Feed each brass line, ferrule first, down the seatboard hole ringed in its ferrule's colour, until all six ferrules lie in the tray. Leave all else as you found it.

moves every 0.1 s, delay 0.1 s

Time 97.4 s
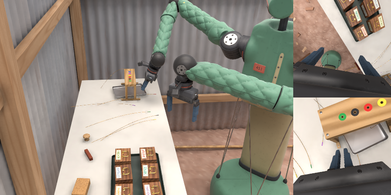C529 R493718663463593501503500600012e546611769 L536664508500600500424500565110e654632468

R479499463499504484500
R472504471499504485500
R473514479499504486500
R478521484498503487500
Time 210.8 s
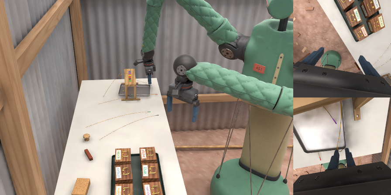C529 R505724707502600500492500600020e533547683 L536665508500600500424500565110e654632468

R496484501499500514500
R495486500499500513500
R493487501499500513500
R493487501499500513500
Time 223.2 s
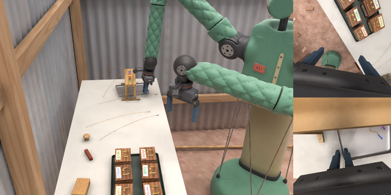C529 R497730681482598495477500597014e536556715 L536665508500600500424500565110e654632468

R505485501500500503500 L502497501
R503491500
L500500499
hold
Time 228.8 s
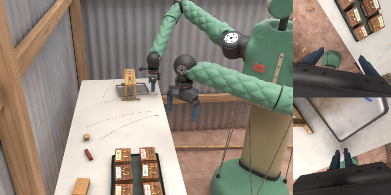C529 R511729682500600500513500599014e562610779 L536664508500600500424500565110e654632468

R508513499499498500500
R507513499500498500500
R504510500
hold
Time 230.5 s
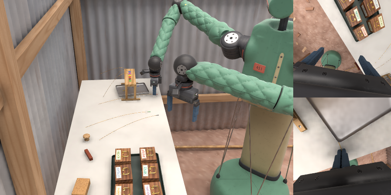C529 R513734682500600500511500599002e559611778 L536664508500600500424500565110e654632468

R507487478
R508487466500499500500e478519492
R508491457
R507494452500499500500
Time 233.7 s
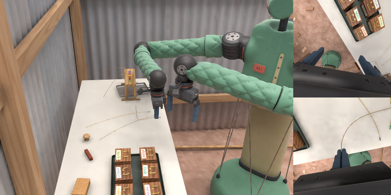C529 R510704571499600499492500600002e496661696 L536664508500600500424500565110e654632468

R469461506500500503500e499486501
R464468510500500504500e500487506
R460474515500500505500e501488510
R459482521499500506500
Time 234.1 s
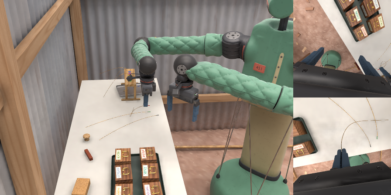C529 R494690576494600499492500600002e496654701 L536665508500600500424500565110e654632468

R459486525499500508500
R462490530499500509500
R465491534500500510500
R469492537500500511500
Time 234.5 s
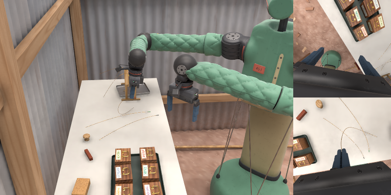C529 R475686590480598498492500600002e500651713 L536664508500600500424500565110e654632468

R471492540499500512500
R474492542499500513500
R478493540499500513500
R483495534499500511500
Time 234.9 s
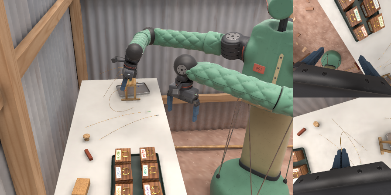C529 R465684606465594497492500600002e508647731 L536664508500600500424500565110e654632468

R488496526499500508500
R494496513500500504500
hold
hold
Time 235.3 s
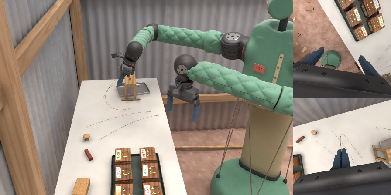C529 R461683613458591496492500600002e512645737 L536664508500600500424500565110e654632468

hold
R502498501
hold
R500491504500500501500
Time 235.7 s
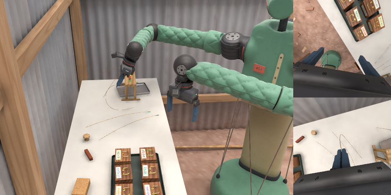C529 R461683613458591496492500600002e512645738 L536664508500600500424500565110e654632468

R496480507500500502500
R492468512499500503500
R489459517500500504500
R486453522500501504500
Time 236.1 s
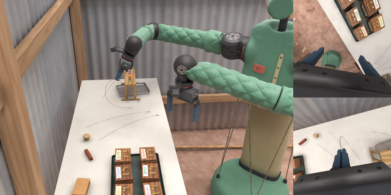C529 R458671618454589496491500600002e514643741 L536664508500600500424500565110e654632468

R485454523500501505500
R483456525499500506500
R481458528499500506500
R479465531500500506500
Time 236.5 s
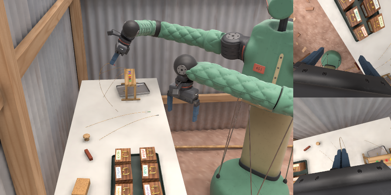C529 R450653628448585495492501600002e518640746 L536664508500600500424500565110e654632468

R476471535500500508500
R475485537499500509500
R475498540499500509500
R481511540499500510500e525494527
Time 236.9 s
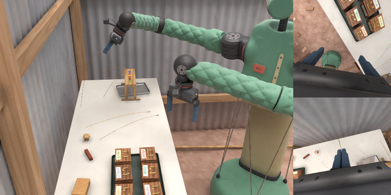C529 R439647644439579495492500600002e527637756 L536664508500600500424500565110e654632468

R487521541499500512500e532494532
R496528537499500513500e533493530
R506534534499500513500
R514535529499500513500
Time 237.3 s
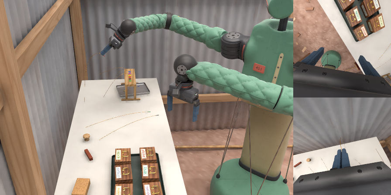C529 R436659660426566494492500600002e543633771 L536664508500600500424500565110e654632468

R521536527499500513500
R526533524499500513500
R529530524499500513500e531498520
R532528524499500514500e530503518
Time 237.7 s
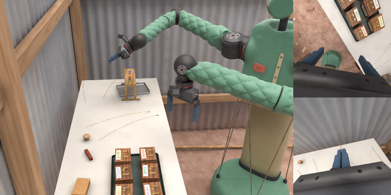C529 R446674671414550493492500600002e560629782 L536664508500600500424500565110e654632468

R535525524498500514500e531504517
R538523523498500514500e531507516
R538521522499500514500e529513514
R537523521499500514500
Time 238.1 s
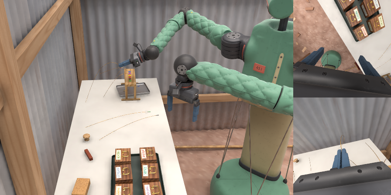C529 R461685681405531492492501600002e575632790 L536664508500600500424500565110e654632468

R533526520499500514500
R524526515499500512500
R514522510500500508500
R506514505500500504500
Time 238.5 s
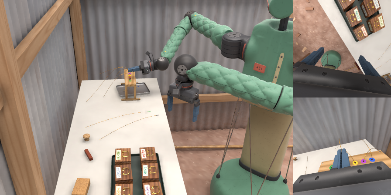C529 R472697688401515492492500600002e583639793 L536664508500600500424500565110e654632468

R503505502
hold
hold
hold
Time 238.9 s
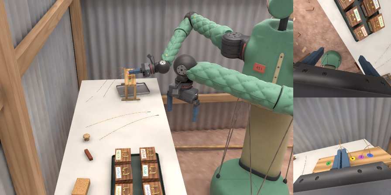C529 R472698688401514492492500600002e584640793 L536664508500600500424500565110e654632468

hold
hold
R500498499
hold
hold
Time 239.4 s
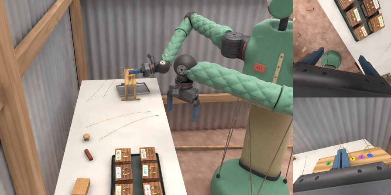C529 R472698687401514492492500600002e583640793 L536664508500600500424500565110e654632468

hold
R501502501
R501506501
R501506500
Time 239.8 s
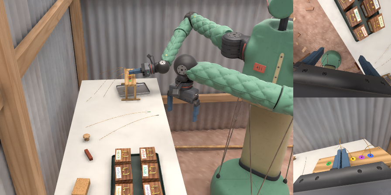C529 R472699688401514492492500600002e583640793 L536664508500600500424500565110e654632468

R502505500
R502505500
R502504500
R502504500
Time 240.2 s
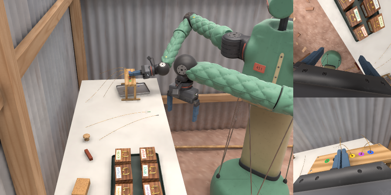C529 R472702688401514492492500600002e582641792 L536664508500600500424500565110e654632468

R501504501
R501502501
hold
hold
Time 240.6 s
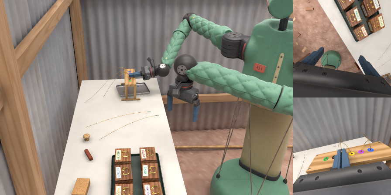C529 R472703688401514492492500600002e581641792 L536664508500600500424500565110e654632468

R501499500
R501499500500500500510
hold
hold
hold
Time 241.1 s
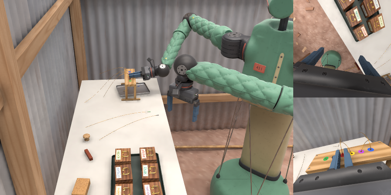C529 R472704688401514492492500600012e581641792 L536665508500600500424500565110e654632468

R497494500
R489487499
R483483499
R482483499
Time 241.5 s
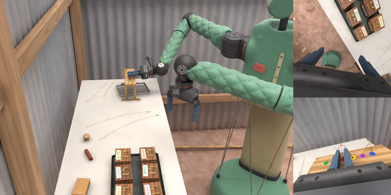C529 R467700687401514492492500600012e580641792 L536664508500600500424500565110e654632468

R487487499
hold
hold
hold
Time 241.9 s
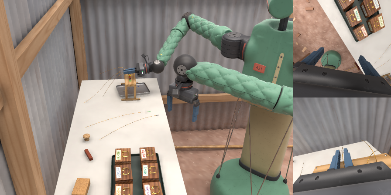C529 R463697687401514492492500600012e579640791 L536664508500600500424500565110e654632468

R502498500500500500497
R501498500
hold
R501498500500500500497
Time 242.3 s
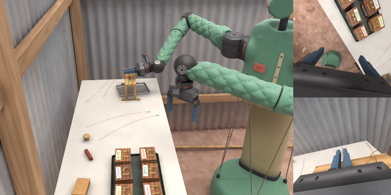C529 R463697687401514492492500600009e578640791 L536664508500600500424500565110e654632468

hold
R502498500500500501497
hold
R501498500500500500500
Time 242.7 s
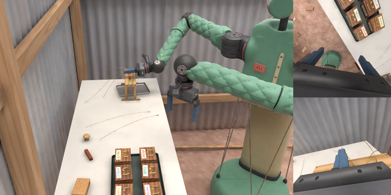C529 R463697687401513492492500600000e578640791 L536664508500600500424500565110e654632468

R503501500
R508508501
R511513501
R512513501
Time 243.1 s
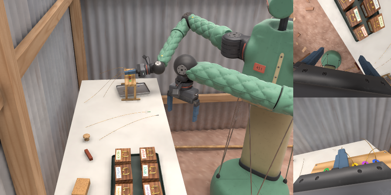C529 R466700687401514492492500600000e578641791 L536664508500600500424500565110e654632468

R509510501500500500512
R505504501
hold
R502498500
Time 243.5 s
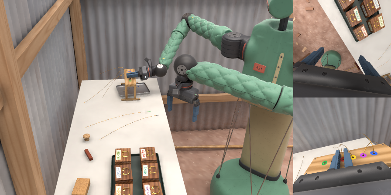C529 R468703687401514492492500600012e578641791 L536664508500600500424500565110e654632468

hold
hold
hold
hold
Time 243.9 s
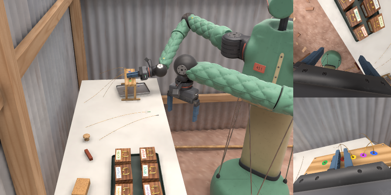C529 R468703687401514492492500600012e578641791 L536664508500600500424500565110e654632468

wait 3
R517498502500500500504
R533497504
R543497505e522497508
R541501504500500499500e519499506
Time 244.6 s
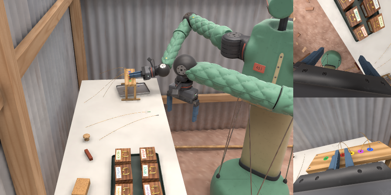C529 R476703688401514492492500600016e586640794 L536665508500600500424500565110e654632468

R531511503501500495500 L501499500
R517522501501500490500
R503528500501500488500
R493528500501500489500
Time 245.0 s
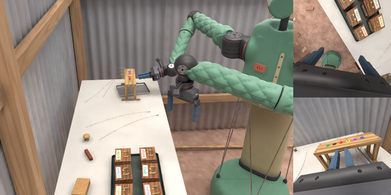C529 R487710689403524492492500600016e587637794 L536664508500600500424500564110e654633468

R480518498501500492500
R471507497500500495500
R470500497
R477498499
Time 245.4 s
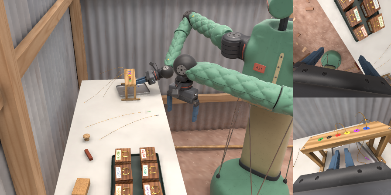C529 R477717688406534492492500600016e578637791 L536665508500600500424500565110e654632468

R487497499
hold
hold
R502498501500500500497
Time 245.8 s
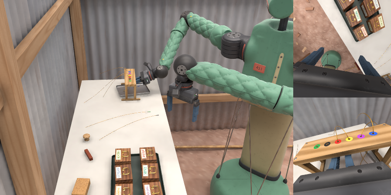C529 R472717688406534492492500600016e576637790 L536664508500600500424500565110e654632468

hold
hold
R501498500500500500497
hold
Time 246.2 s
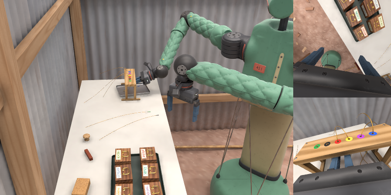C529 R472717688406534492492500600010e576637790 L536665508500600500424500565110e654632468

R501498500500500500497
hold
R501498500500500501497
R502499500500500500500
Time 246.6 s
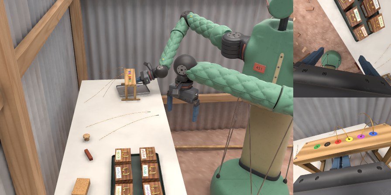C529 R472717688406534492492500600002e576637790 L536664508500600500424500565110e654632468

R504504501501500496500
R507510502501500491500
R510513503501500486500
R513512504501500483507
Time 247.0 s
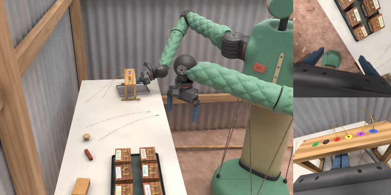C529 R474720688410542493492500600002e575634790 L536664508500600500424500565110e654632468

R515510504502500482500
R516509505502500482500
R517507506501500481500
R518505507501500481500
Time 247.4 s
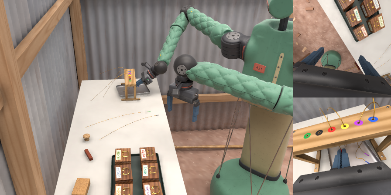C529 R480725691424564494492500600002e575623788 L536665508500600500424500565110e654632468

R519504507502500482500
R519503507502500482500e491475491
R520504507502500481500e490476490
R519505507501500481500
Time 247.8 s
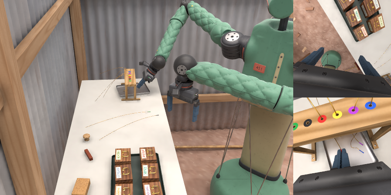C529 R487727693444583496492500600002e574611785 L536664508500600500424500565110e654632468

R518507506501500482500
R516507504501500484500
R513507502501500487500
R508506501501500491500
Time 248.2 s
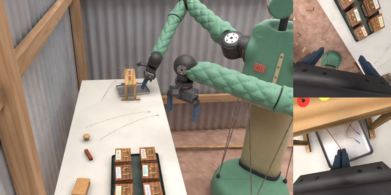C529 R494731695466594497492500600002e570604781 L536664508500600500424500565110e654632468

R505503501500500495500
R503500500500500498500
hold
R501498500
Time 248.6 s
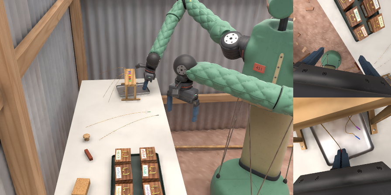C529 R495732696472596497492500600002e569603781 L536664508500600500424500565110e654632468

hold
hold
hold
hold
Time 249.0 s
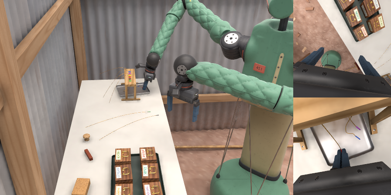C529 R495732696472596497492500600002e569603781 L536665508500600500424500565110e654632468

hold
hold
hold
hold
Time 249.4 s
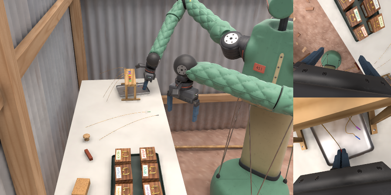C529 R495732696472596497492500600002e569603781 L536664508500600500424500565110e654632468

hold
hold
hold
hold
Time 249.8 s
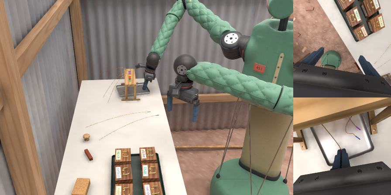C529 R495732696472596497492500600002e569603781 L536664508500600500424500565110e654632468

hold
hold
hold
hold
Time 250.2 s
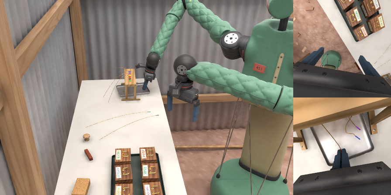C529 R495732696472596497492500600002e569603781 L536664508500600500424500565110e654632468

hold
hold
R502499500500500500510
hold
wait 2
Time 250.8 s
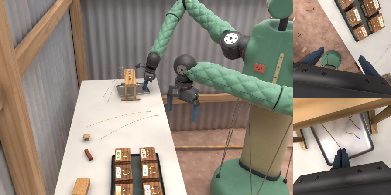C529 R496732696473596497492500600012e569603781 L536664508500600500424500565110e654632468

R501495499
R502485495500499499500
R503474489501498498500
R506467477501497496500
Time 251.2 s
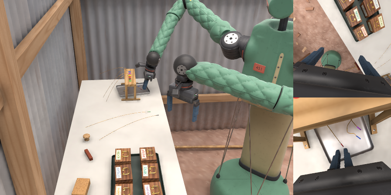C529 R496727693474597498490500600012e569601780 L536664508500600500424500565110e654632468

R508468465500497495500e485507495
R509477456500497495500e473517492
R510487451501497495500e461524486
R510494448501496495500e455528482
